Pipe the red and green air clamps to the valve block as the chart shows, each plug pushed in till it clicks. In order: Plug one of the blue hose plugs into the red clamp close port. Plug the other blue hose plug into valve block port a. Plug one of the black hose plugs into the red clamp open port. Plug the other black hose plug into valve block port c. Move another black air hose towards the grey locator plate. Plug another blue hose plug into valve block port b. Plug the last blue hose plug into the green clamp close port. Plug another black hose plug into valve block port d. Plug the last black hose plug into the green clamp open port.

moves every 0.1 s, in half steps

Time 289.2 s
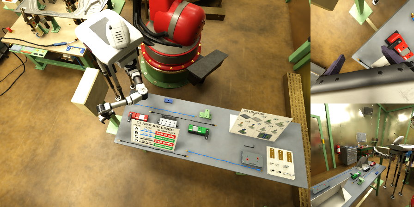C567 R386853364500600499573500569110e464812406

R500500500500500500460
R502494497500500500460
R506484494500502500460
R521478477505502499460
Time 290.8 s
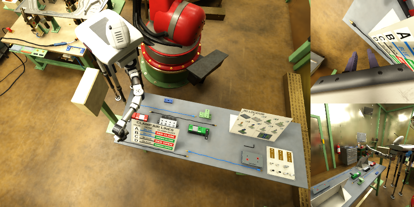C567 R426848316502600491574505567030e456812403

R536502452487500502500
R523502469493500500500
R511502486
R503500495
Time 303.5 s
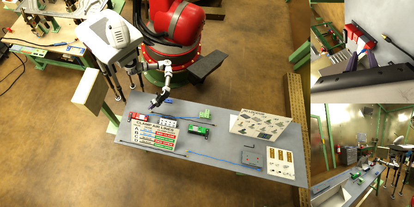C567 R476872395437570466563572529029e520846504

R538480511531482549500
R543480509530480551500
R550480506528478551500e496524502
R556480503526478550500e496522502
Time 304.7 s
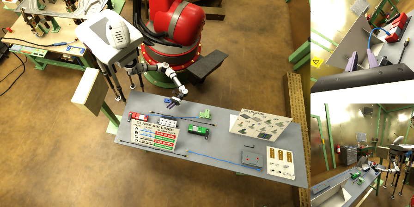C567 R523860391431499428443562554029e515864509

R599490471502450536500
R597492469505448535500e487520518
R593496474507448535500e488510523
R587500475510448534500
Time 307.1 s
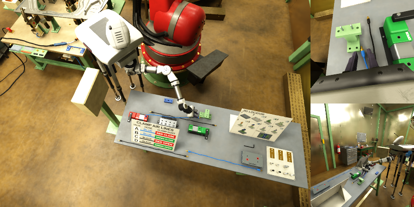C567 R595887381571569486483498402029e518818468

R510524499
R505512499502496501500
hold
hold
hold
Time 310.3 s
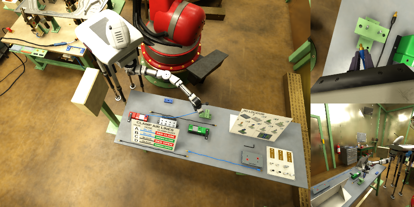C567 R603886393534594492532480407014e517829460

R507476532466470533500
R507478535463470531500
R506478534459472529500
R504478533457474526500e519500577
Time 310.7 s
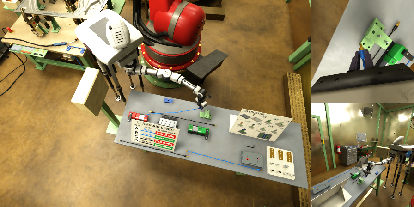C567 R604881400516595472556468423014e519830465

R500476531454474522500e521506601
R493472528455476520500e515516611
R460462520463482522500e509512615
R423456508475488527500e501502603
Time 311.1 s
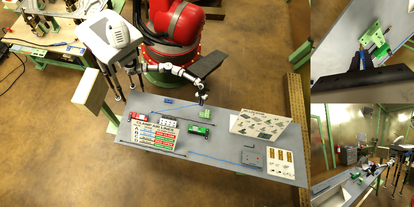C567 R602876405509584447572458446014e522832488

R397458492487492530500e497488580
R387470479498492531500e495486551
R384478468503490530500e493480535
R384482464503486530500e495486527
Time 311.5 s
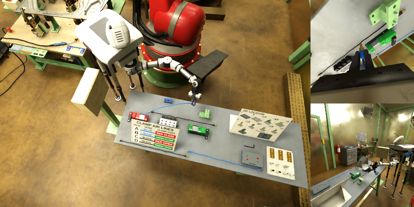C567 R580868402496582442584471454014e521829501

R388486461501484529500e494488526
R388488457500484528500e494488522
R388500457498482527500e495492520
R390500453497480524500e495490516
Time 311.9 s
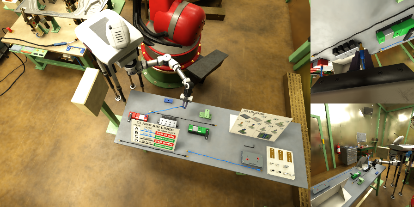C567 R560866394489580441592486463014e520827506

R392502454494480522500e495490516
R392508454493480519500e497492510
R395512454493480516500e497486505
R396518452494480515500e499482495
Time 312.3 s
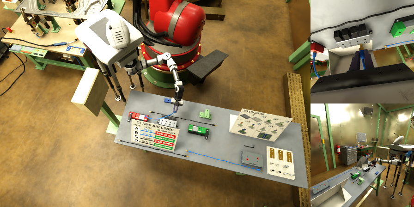C567 R537867385486576436597499478014e519824508

R398524453493482512500e498470487
R403530456491484507500
R413538462494490499500
R426544468496496495500
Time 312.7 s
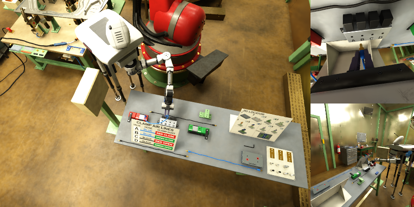C567 R515873374490571430599504490014e518817504

R451544478499500495500
R474540489499500495500e501488475
R490526497e500492488
R498512499
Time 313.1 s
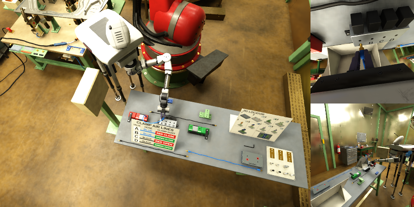C567 R508881371493570429600500490014e519814499

R500504500
hold
R500500500
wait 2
R499506497
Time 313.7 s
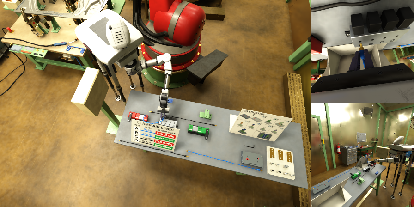C567 R507882371493570429600500490014e519814498

R498512496
R499516497
R500516500
R500518500
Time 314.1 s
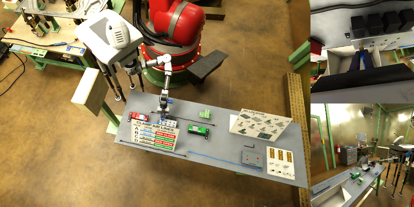C567 R507885370493570429600500490014e519816497

R500520500
R502526501
R502530501503500499500e502506492
R501532503e502506489
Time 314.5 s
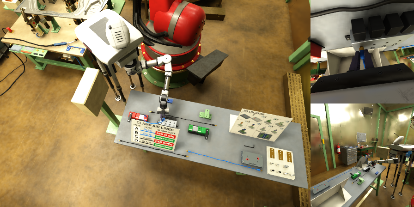C567 R507887370493569428599500490014e520818497

R502534501e503510488
R500530500e502508492
Re502504489
hold
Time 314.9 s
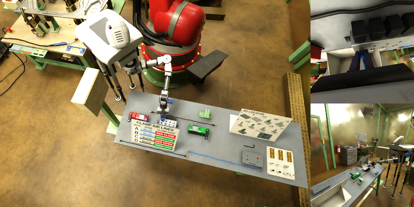C567 R507888370493568427599499490014e520818497

hold
R502518501
R502508501
R500502500
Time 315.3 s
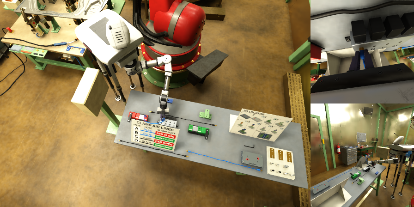C567 R507888370493569428599500490014e520818497

R500500500
R500498500
hold
hold
R502498501500500500512
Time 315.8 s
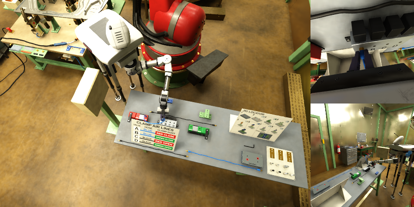C567 R507888370493571429600500490014e520817497

hold
hold
hold
hold
R497502501
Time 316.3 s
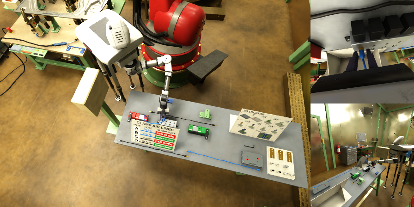C567 R507888370493570429600500490026e520817497

R499496506
R501486514
R504476525503498502500
R503468534511492504500e488462521
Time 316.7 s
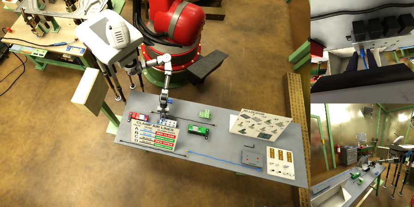C567 R508885373493571430600500491026e519816500

R498468534521484512504e486450508
R494480526530476520500e493472491
R488490521536472526500e501492479
R486494520537472527500
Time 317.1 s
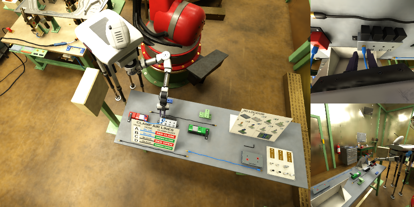C567 R506880379493582443599514507029e517810499

R486492520538472525500e501488468
R483494520537472524500e504504465
R482496522538472525500
R479496523538472525500
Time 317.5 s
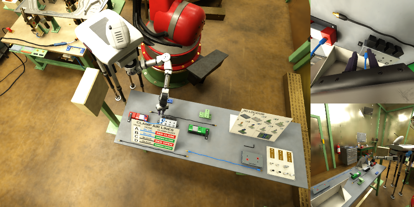C567 R503879383486593465591526533030e518809493

R478496522538472523500e500496461
R478500522538470523500e505516464
R478502522540470524500
R476504521540470524500
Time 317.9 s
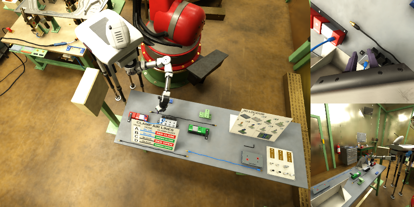C567 R499879387476596484578529555030e518810485

R474502520538472523500
R474504520538470523500
R475508518537470524500e498504468
R475510518537470524500e500512472
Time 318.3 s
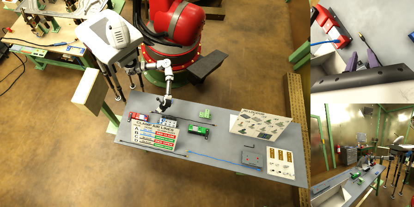C567 R494880392462592503559522577030e518811478

R475512515534470525500e503520476
R473516514533470527500
R476520513531470526500
R477524512528472524500
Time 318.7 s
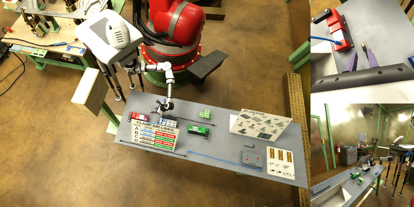C567 R488883395441579515535508593030e519816474

R478528510522478518500
R482532508515486514500
R486526503508492507500
R495516501
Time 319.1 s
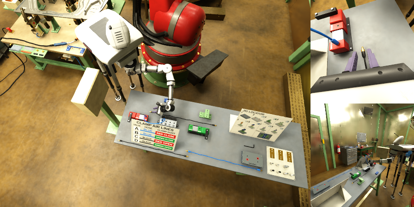C567 R484889397431571516523500597030e520823474

R499506502
R500502500500500500500e498492499
hold
hold
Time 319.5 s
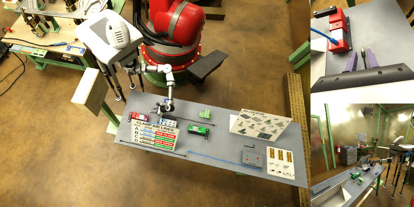C567 R484890397431571516523500597030e520822473

hold
R496518500
R488538500
R486548501
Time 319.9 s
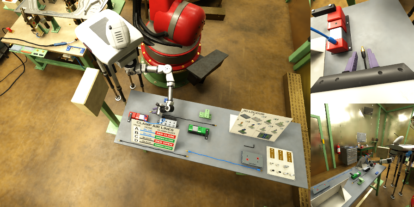C567 R483894397431571516523500597030e520824473

R487546502
R489536503
R492524502
R495512501
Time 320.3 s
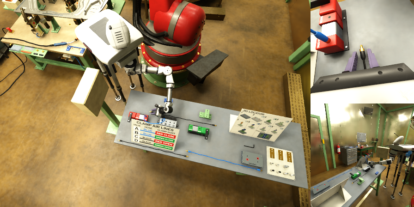C567 R481901397431571516523500597030e520829472

hold
hold
R500500500500500500470
hold
hold
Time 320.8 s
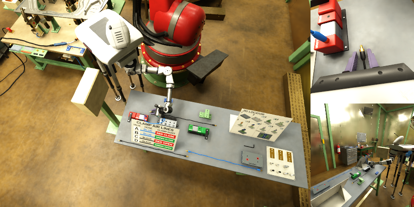C567 R480902397431571516523500597023e521829472

hold
hold
hold
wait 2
R502484501e499484502
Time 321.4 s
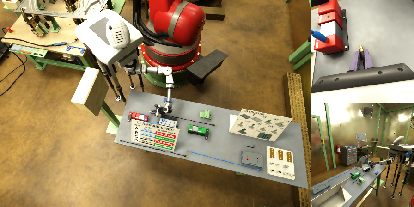C567 R480902397431571516523500597013e521829472

R500470500497502498500e499476506
R492458498482510494500e499468513
R481454496468520491500
R474452494459526487500
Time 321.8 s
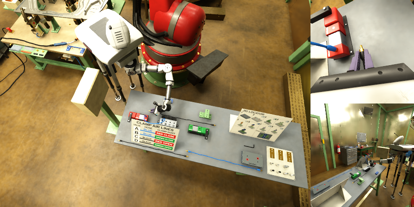C567 R478893397436576511532513594013e520823475

R472458493455528485500
R470462492456530483500
R468464491456530483500e496472526
R465466488456532483500
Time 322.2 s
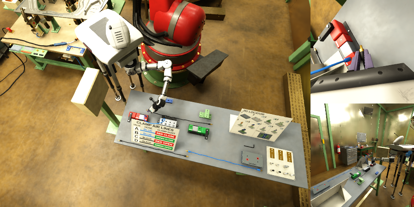C567 R471885395448585498554535577013e520817482

R465468488456532483500
R463472487456532483500
R463474487456532483500e498492520
R462476486458534484500e498492515
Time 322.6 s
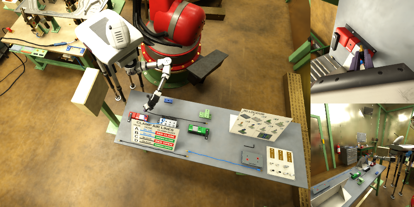C567 R463879392456588482574546548013e520815486

R463480487458536484500
R465486488461538484500
R465488488462538482500
R468492488462538482500
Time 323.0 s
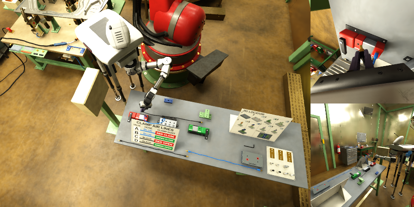C567 R456876389461587469589544512013e520816488

R469496489463538485500e502514504
R474498489463540485500
R476500490464542483500
R477502491464542486500
